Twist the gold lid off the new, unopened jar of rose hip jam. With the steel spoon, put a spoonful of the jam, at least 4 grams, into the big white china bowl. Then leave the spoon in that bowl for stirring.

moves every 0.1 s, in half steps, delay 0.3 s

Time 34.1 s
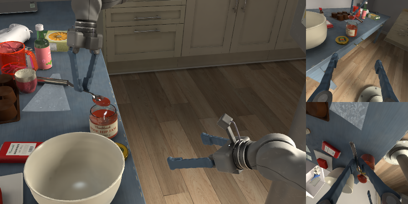C534 R454641477495591459568533566007e531565538 L531655430436550559568500573124e637617339

R487484377495500521500
R486484375495500521500
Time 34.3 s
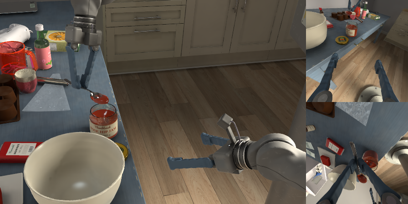C534 R453636471493591458567535565007e531563536 L531655430436550559568500573124e637617339

R487484377495500521500
R486486381497500520500
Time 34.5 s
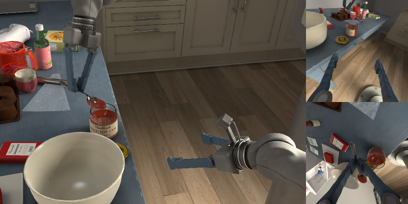C534 R452634462488590458565539565007e530562532 L531655430436550559568500573124e637617339

R488488398498500518500
R489492419497500514500
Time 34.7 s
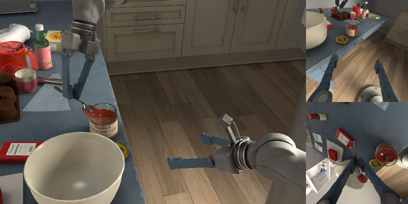C534 R451633451482588457562544565007e530562526 L531655430436550559568500573124e637617339

R493494449
R496498473498500504500
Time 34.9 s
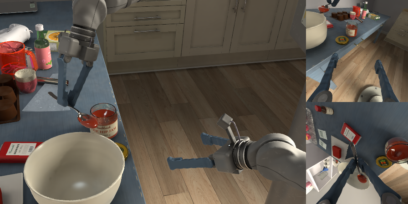C534 R450632440477587456559548564007e531562518 L531655430436550559568500573124e637617339

hold
hold
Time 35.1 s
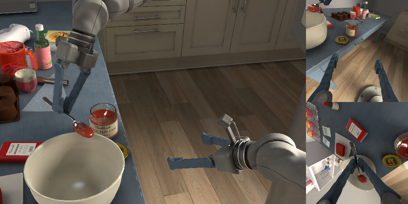C534 R449631432473586456557551564007e532563512 L531655430436550559568500573124e637617339

hold
hold
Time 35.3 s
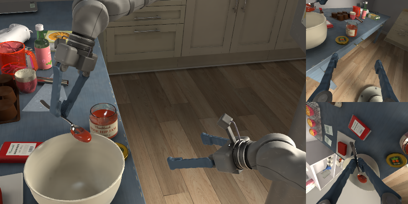C534 R448631429472585455556552564007e532563509 L531655430436550559568500573124e637617339

R502500493501500504500
R503504486507500510500
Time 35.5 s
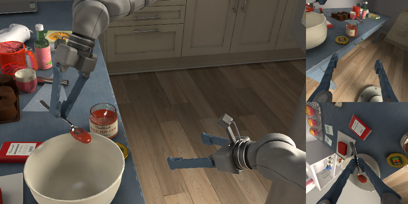C534 R448631429472585455556553564007e532563509 L531655430436550559568500573124e637617339

R506508472512500519500
R508512459519500526500
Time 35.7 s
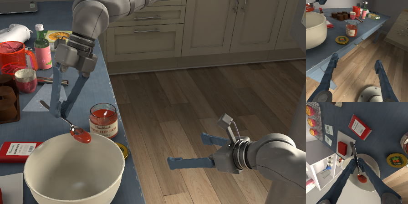C534 R448631429472585455556553564007e532563509 L531655430436550559568500573124e637617339

R511516451522498532500
R513518444523498536500
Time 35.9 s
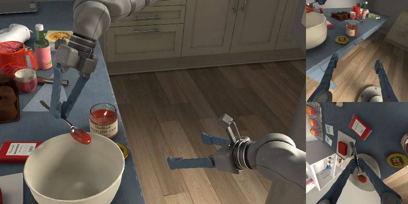C534 R448631428470585456555553565007e532563509 L531655430436550559568500573124e637617339

R513518444523496536500
R517520442523496536500
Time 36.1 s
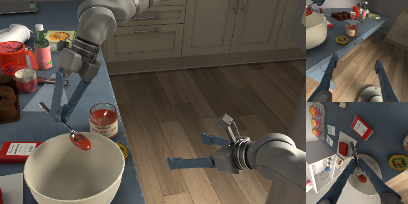C534 R449632425464584461551553567007e532562507 L531655430436550559568500573124e637617339

R517524445523496533500
R517530451523498533500e530522430
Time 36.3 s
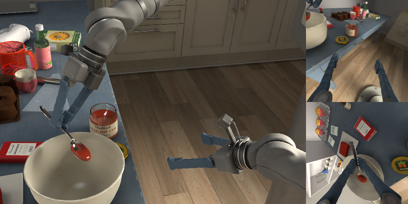C534 R450633420455583466545553571007e533560503 L531655430436550559568500573124e637617339

R512542463521498527500e530542438
R512550475519498523500e529556450
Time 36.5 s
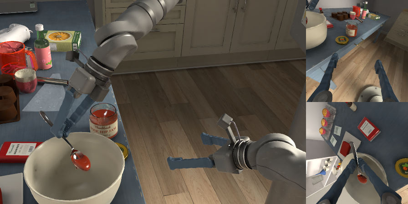C534 R451635415447580471539553576007e535560497 L531655430436550559568500573124e637617339

R507552487512500516500
R506548492507500510500
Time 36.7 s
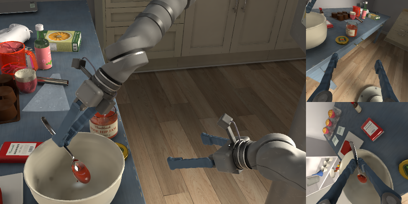C534 R453638411440576476533551580007e538561491 L531655430436550559568500573124e637617339

R503540497
R504532499497500497500
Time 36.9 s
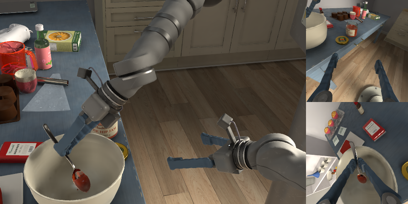C534 R454642408434573480529548583007e540565486 L531655430436550559568500573124e637617339

R504524496493500493500
R506518494489500488500
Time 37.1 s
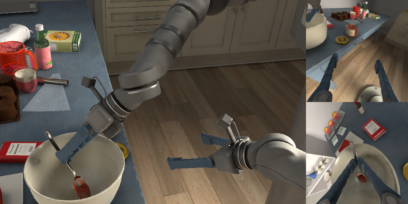C534 R454646407431571482527547584007e542570484 L531655430436550559568500573124e637617339

R504514496490500490500
R503508497492500491500
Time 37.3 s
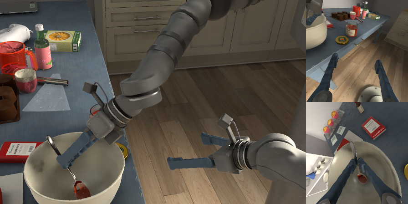C534 R455649407431570482527547584007e543572483 L531655430436550559568500573124e637617339

hold
hold
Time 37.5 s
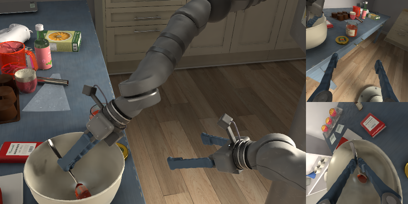C534 R455651407434572480528548583007e543574483 L531655430436550559568500573124e637617339

hold
hold
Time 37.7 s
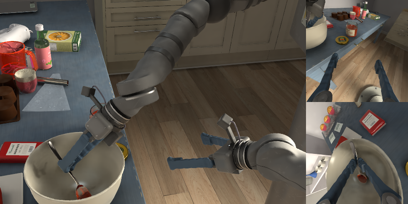C534 R455652407435573479530550581007e543574484 L531655430436550559568500573124e637617339

R500502500500500500519
hold
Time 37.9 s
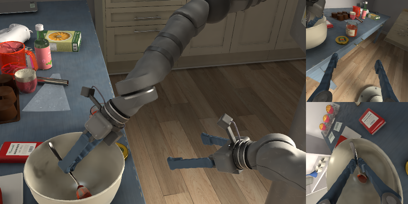C534 R456652406436574478530550581007e543574484 L531655430436550559568500573124e637617339

hold
hold
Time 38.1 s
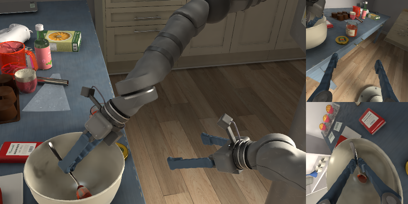C534 R456652406436574478530550581007e543574484 L531655430436550559568500573124e637617339

hold
hold
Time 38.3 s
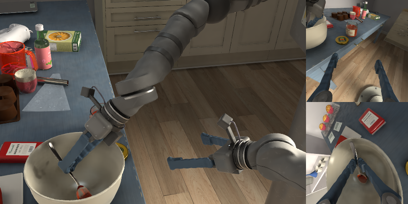C534 R455652406436574478530550581007e543575484 L531655430436550559568500573124e637617339

R501498501
R504492502
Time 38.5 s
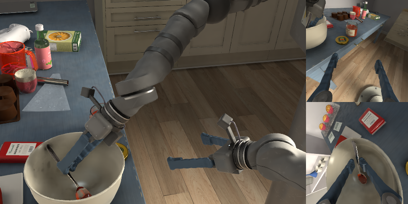C534 R456652406436574478530550581026e543575484 L531655430436550559568500573124e637617339

R508484506
R514470512
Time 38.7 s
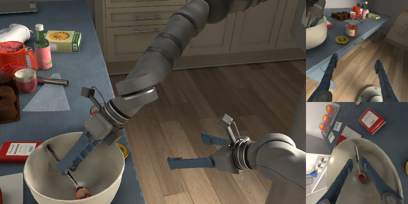C534 R456652406436574478530550581026e543575484 L531655430436550559568500573124e637617339

R521458519500500500540
R528444526501500499540
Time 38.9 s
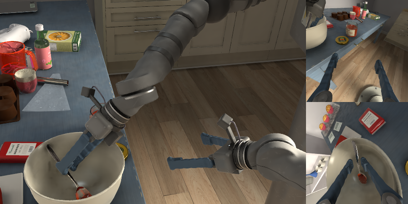C534 R456652406436574478530550581026e543574484 L531655430436550559568500573124e637617339

R535432530501500499540
R540418531501500499539
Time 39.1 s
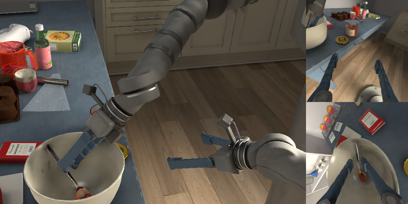C534 R457650407436574478530550581026e541571487 L531655430436550559568500573124e637617339

R546408531
R547404532
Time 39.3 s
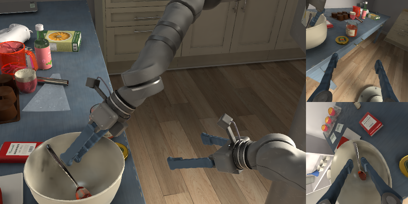C534 R460644410436574478530550581042e537562494 L531655430436550559568500573124e637617339

R546406531
R538424525
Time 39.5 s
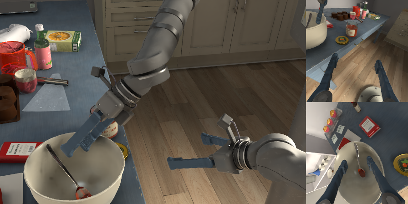C534 R462639412436574478530550581066e535558496 L531655430436550559568500573124e637617339

R527446516
R514472509
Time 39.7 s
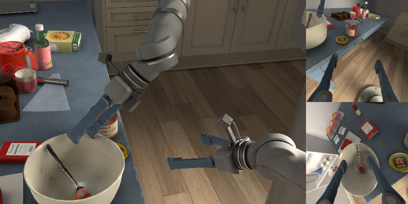C534 R466631414436574478530550581070e534550501 L531655430436550559568500573124e637617338

hold
R501496501
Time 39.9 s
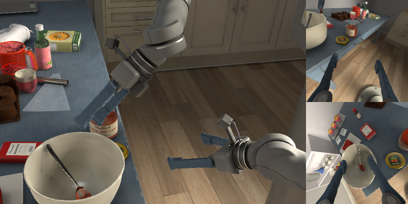C534 R470623417436574478530550581070e534543505 L531655430436550559568500573124e637617338

hold
hold
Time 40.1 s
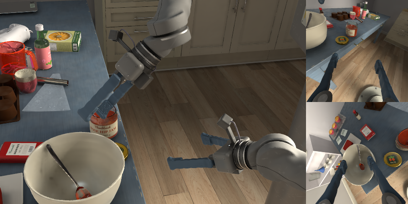C534 R472620418436574478530550581070e534540507 L531655430436550559568500573124e637617339

hold
hold
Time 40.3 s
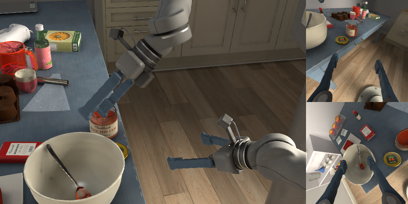C534 R472619418436574478530550581070e534539507 L531655430436550559568500573124e637617339

hold
hold
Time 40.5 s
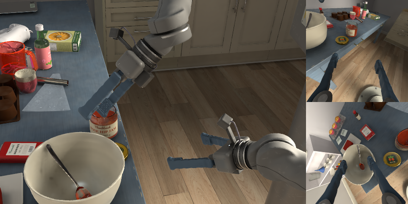C534 R472619418436574478530550581070e534539507 L531655430436550559568500573124e637617339

hold
hold
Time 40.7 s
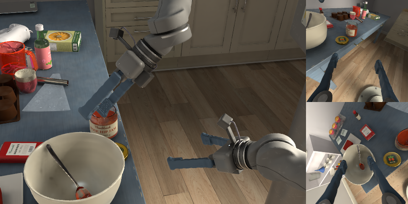C534 R472619418436574478530550581070e534539507 L531655430436550559568500573124e637617339

hold
hold
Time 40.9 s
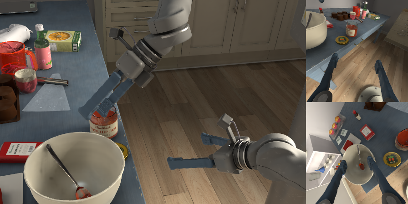C534 R472619418436574478530550581070e534539507 L531655430436550559568500573124e637617339

hold
hold
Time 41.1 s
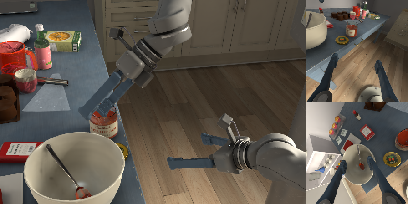C534 R472619418436574478530550581070e534539507 L531655430436550559568500573124e637617339

hold
hold
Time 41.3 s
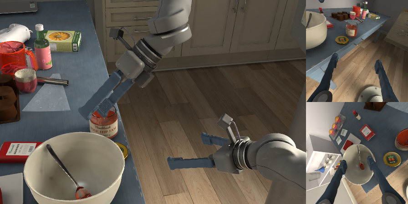C534 R472619418436574478530550581070e534539507 L531655430436550559568500573124e637617339

hold
hold
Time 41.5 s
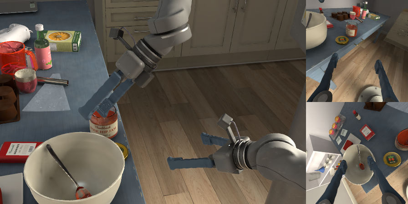C534 R472619418436574478530550581070e534539507 L531655430436550559568500573124e637617339

hold
